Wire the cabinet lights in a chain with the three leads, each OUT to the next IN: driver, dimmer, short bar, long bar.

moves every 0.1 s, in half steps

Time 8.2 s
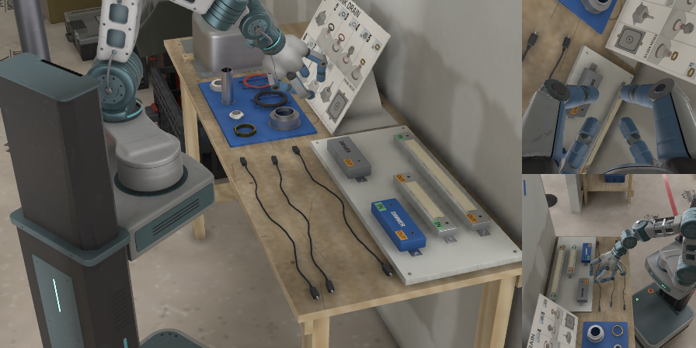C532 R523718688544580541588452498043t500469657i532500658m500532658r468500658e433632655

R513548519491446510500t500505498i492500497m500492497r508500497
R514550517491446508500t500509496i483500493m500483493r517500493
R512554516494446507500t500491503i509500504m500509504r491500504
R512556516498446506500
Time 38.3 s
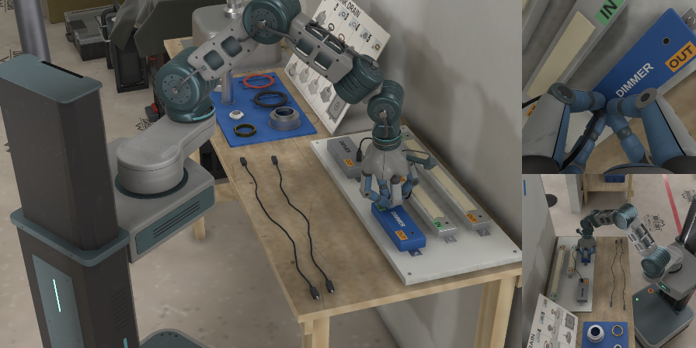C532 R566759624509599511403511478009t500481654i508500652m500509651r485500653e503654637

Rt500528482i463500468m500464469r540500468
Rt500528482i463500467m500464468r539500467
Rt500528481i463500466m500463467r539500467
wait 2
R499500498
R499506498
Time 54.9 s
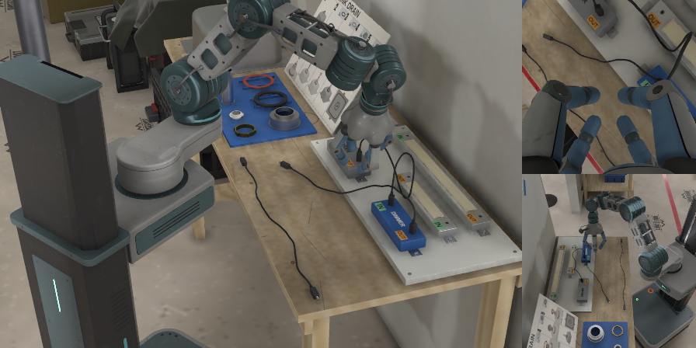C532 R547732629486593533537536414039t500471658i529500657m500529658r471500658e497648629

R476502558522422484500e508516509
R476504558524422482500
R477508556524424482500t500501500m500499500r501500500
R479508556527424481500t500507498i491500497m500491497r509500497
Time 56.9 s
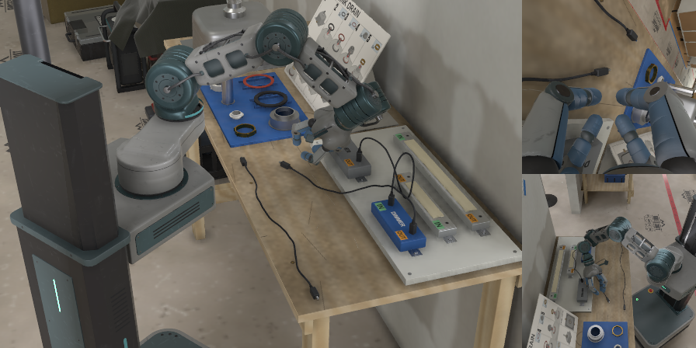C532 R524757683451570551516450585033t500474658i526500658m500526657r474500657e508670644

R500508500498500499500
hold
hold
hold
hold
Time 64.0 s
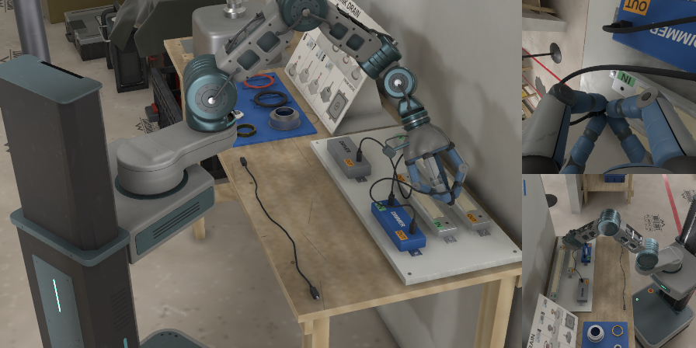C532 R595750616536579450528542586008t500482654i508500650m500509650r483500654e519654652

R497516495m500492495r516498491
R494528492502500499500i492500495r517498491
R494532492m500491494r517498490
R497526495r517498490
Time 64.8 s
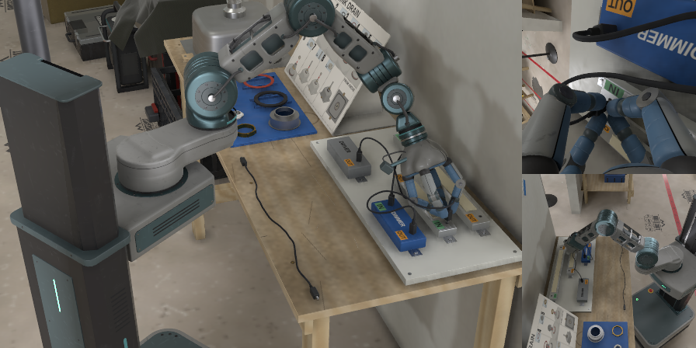C532 R594759614536580451528541587010t500481654i509500651m500510651r483500654e523657651

R501508498521500515500r517497490
R501508498530500519500t501514493i487500491m500486491r521497487
R501506498533498522500t501517490i482500487m500481487r526497482
R500506500535498523500t501521488i478500483m500477483r531497478
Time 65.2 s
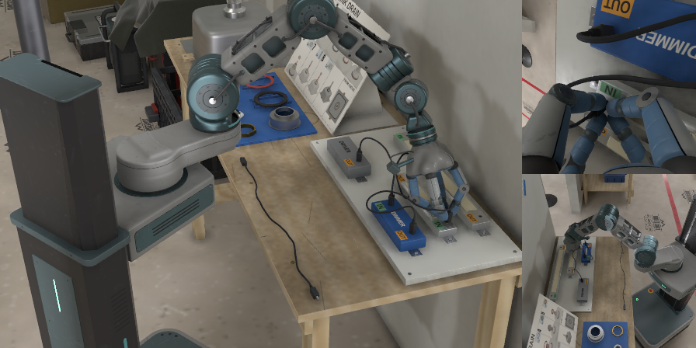C532 R594760614526591466524528593009t500482654i508500650m500510651r483500654e524655642

R501508502536498525500t501523486i474500479m500473479r534497474
R499512502531498522500t500527482i470500474m500469473r539500468
R499518502519498512500t500529481i469500472m500468471r540500466
R496524505t500528481
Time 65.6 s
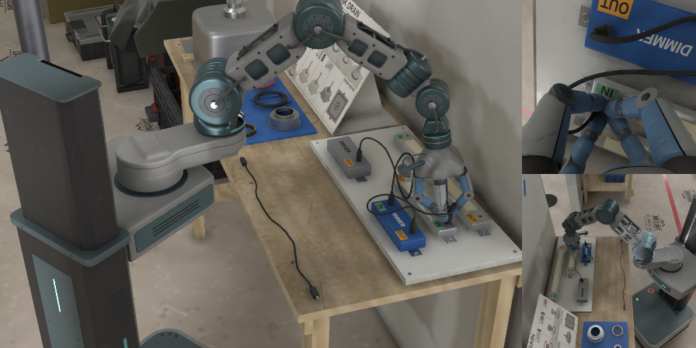C532 R594760614514598485521512597008t500482654i507500650m500509650r484500653e527656633

R499530504503498503500
R499532504
R499524502
hold
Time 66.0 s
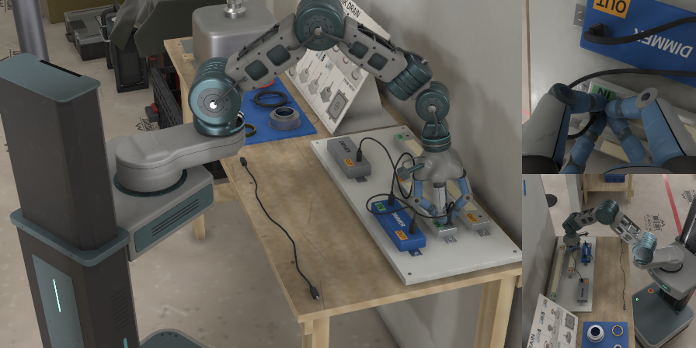C532 R594762614514598485521512597007t500483653i507500650m500509650r484500653e527657633

hold
R499518504
R499510504
R499504504
R499498502
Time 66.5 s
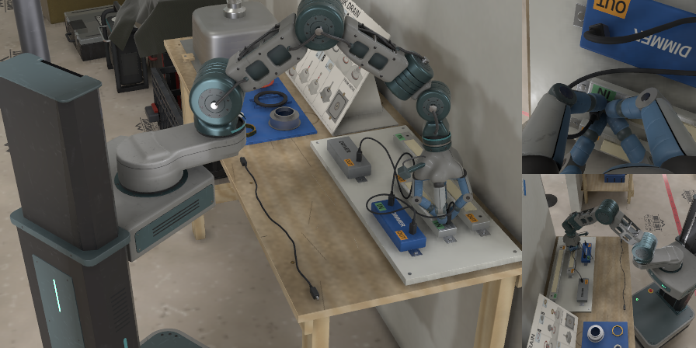C532 R594762615513598486520512597007t500483653i507500650m500509650r484500653e527656633

R499498502
R499498502
Rt500524485i474500478m500473478r535500473
Rt500522487i477500482m500475481r533500476
Rt500523486i475500480m500474480r534500475
Rt500517491i484500488m500482488r526500483
R499500502t500503499i503500501m500501500r506500497
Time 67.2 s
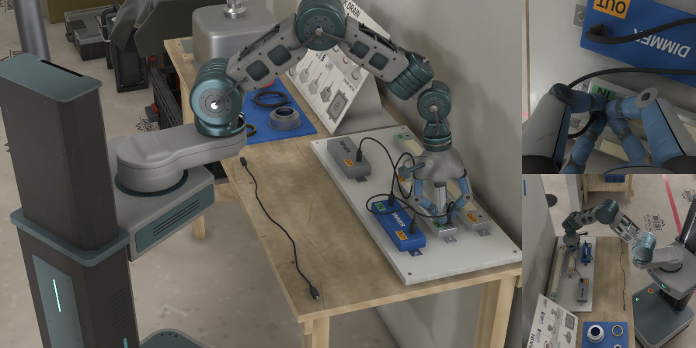C532 R594761615513598486520511597009t500482654i508500650m500510651r484500654e527656632

R499498502t500492503i518500507m500516506r491500503
R500496500t500489503i520500507m500519507r487500504
R500492500t500489503i518500506m500518506r486500504
R497490503t500494502i516500505m500515505r492500502
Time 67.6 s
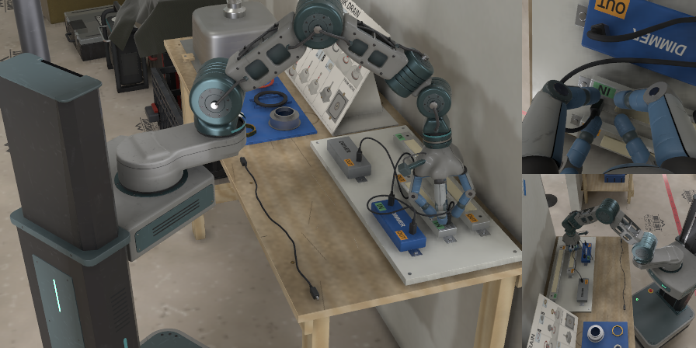C532 R594759615513598486520511597036t500470658i524500656m500526656r471500658e526655633

R491484510t500499500i513500504m500511503r498500500
R485474514i505500502
R482468524i499500500m500499500
R482466532t500501500i496500499m500496499r501500500
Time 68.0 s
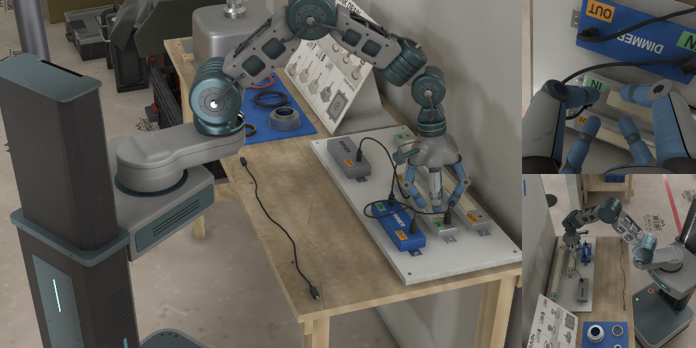C532 R591754619513598486520511597042t500470657i532500659m500532658r471500657e523652635

R485466537
R486462533500502500500
R481454515499514498500
R473444494498532493500
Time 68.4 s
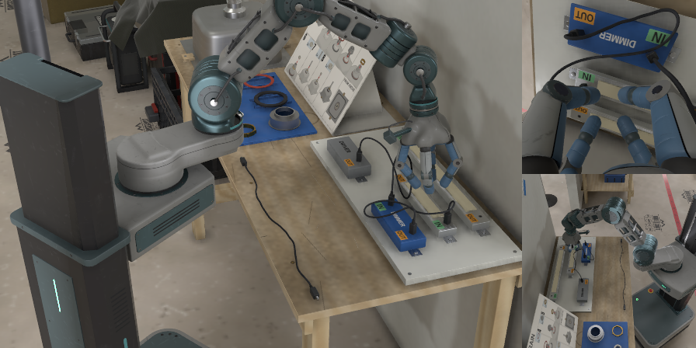C532 R587745624514598484528511595039t500471658i529500658m500529658r471500658e517647639

R459446477499554489500
R447458469498570485500
R439470465497578482500
R436476462498580479500
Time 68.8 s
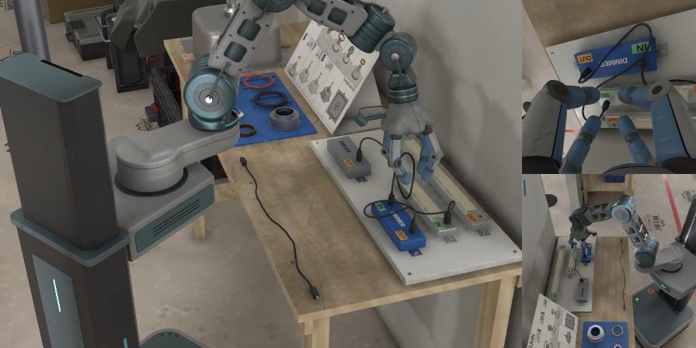C532 R575736617516596476572506569039t500471658i529500658m500529658r471500658e505640642

R437482460499580477500
R435486460497578474500
R433490459498578472500
R433494459500578471500i499500500m500499500r501500500
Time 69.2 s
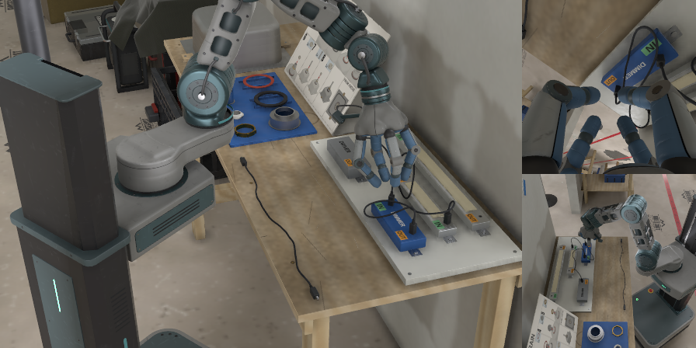C532 R561733608518592465598488517039t500471658i529500658m500529658r471500658e493635645

R433498459501576469500t500506498i490500497m500491497r509500497
R434500457500576466500t500503500i497500500m500497500r502500500
R431502458500574465500t500508497i488500495m500489495r511500495
R432506456501572463500t500499501i503500501m500502501r498500501
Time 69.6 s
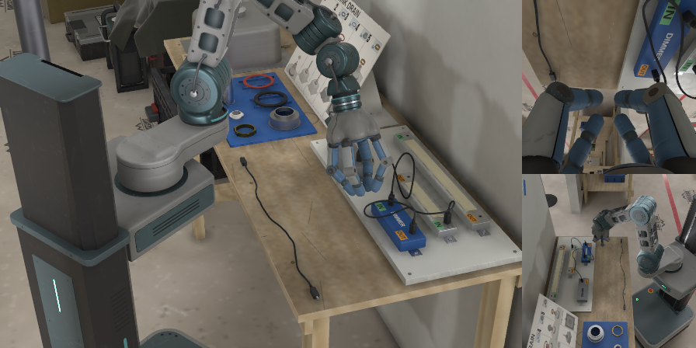C532 R546733599519588456586463464025t500477656i521500655m500521655r479500655e483633647

R434508457501572461500
R434512457502572459500
R434516457501570456500
R434520457501568454500e479508508
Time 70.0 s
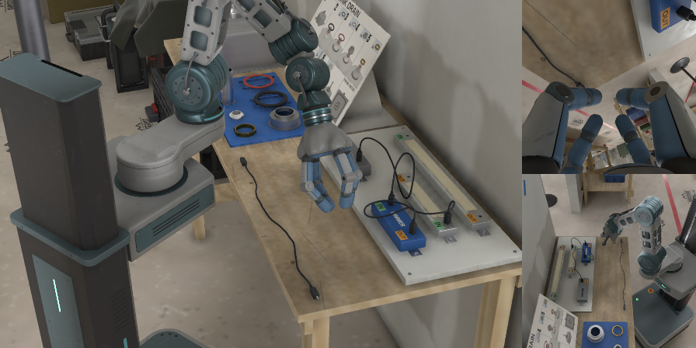C532 R532736589520582446541443429033t500474658i526500657m500526657r474500657e477632648

R435524458502568452500e481514509
R434528457502566451500e483516495
R438538456503564449500e497520482
R442548457503562449500e508526473
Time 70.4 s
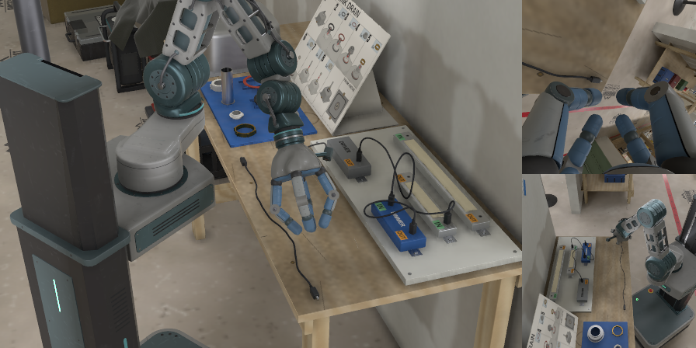C532 R518743579521575438481441422033t500474658i526500657m500526657r474500657e474635647

R449556462502554452500e525534464
R458562466502544459500e531542459
R475560478501526475500e531544466
R489548488
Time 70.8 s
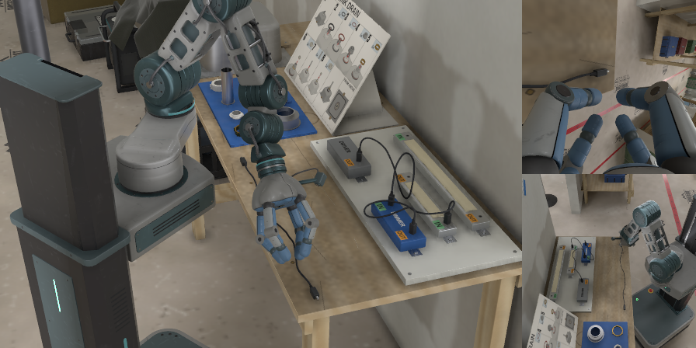C532 R511755573522571433448450431033t500474658i526500657m500526657r474500657e479643639

R497528495
hold
hold
hold
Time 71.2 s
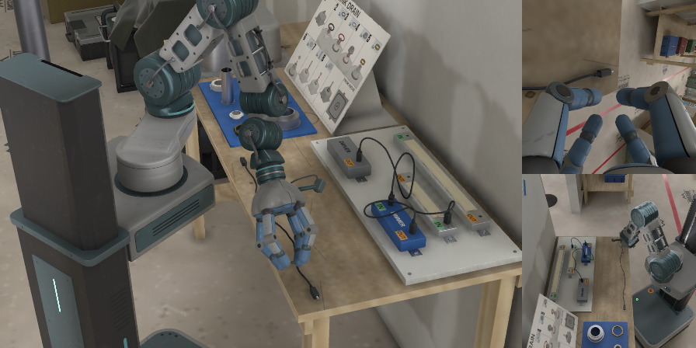C532 R511758573522570433448450431033t500474658i526500657m500526657r474500657e482646637

R516504488498500499500
R530510478494502498500
R540518470487502496500
R542524471481502494500
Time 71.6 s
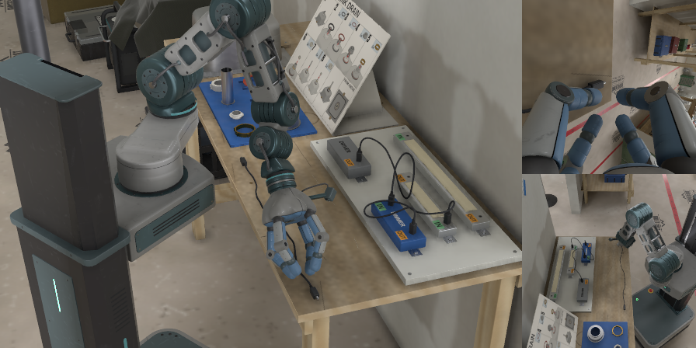C532 R517760568522565428446447435033t500474658i526500657m500526657r474500657e488651635

R532530476485502495500
R522532484490500497500
R512530489
R506524495
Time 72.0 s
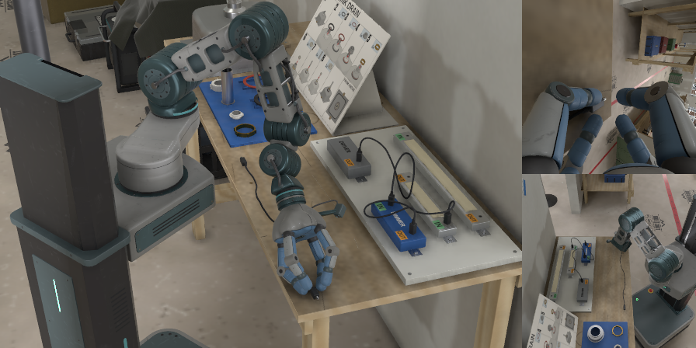C532 R521767564523561424445444438033t500474658i526500657m500526657r474500657e496661633

R502514501
hold
R499506502500500500500r498500501
Rt500497501
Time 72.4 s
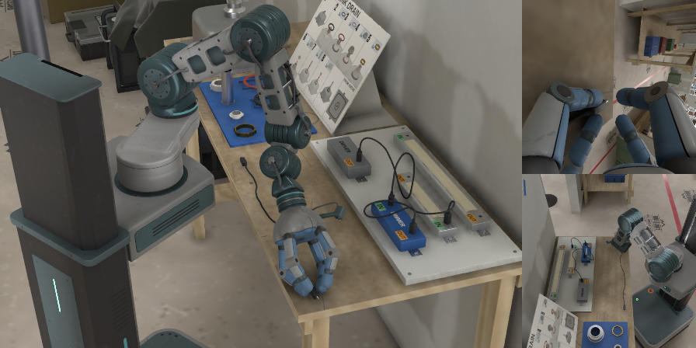C532 R522767564524560423445443439031t500476657i526500657m500526657r476500657e497663633

hold
Rt500498501
R499508502t500507497i487500495m500488495r511500496
R499510504t500516492i474500487m500474487r524500488
Rt500526485i461500473m500461474r538500474
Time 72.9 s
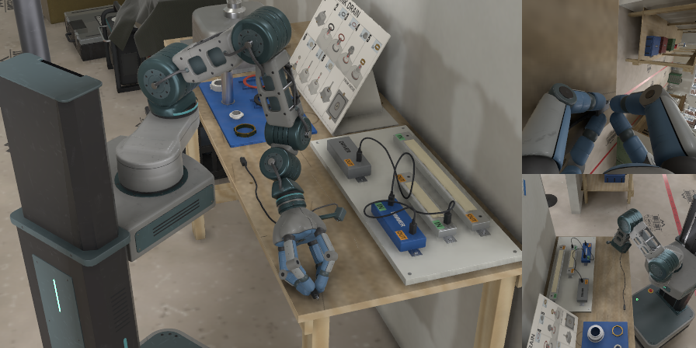C532 R522769565523560424445444439009t500482654i510500650m500510650r483500654e498663633

Rt500526483i465500472m500465472r539500469
Rt500520488i478500484m500479484r531500478
R500496500t500515492i486500491m500486491r524500485
R500480500t500509496i493500496m500493496r516500491
